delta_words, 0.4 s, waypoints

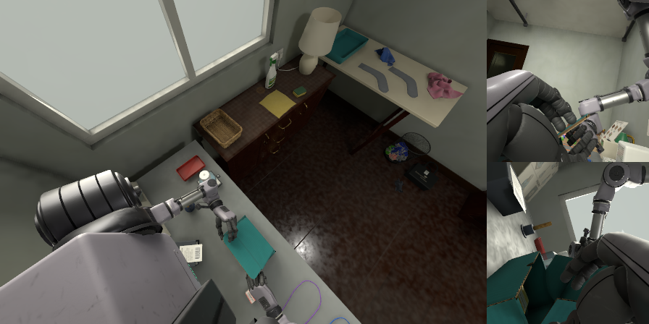R 60 878 -160, -1 66 75, -78 -47 40, 49, tips 15 15 124, 23 78 126, 5 78 125, -11 40 66, -27 38 59. L -74 788 -16, 12 29 -95, -77 63 9, 36, tips 15 -21 124, 23 -72 125, 5 -72 125, -11 -40 66, -27 -38 60. Base. Camera 1011, 0 91 40, 100 0 0

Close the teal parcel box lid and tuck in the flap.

R right 7 up 29 near 62 tipleft 1 open 11t500493500i501507500m500507500r500500499l500500500 L near 1t500500500i500501500m500501500r500500500l500500500 B500500500
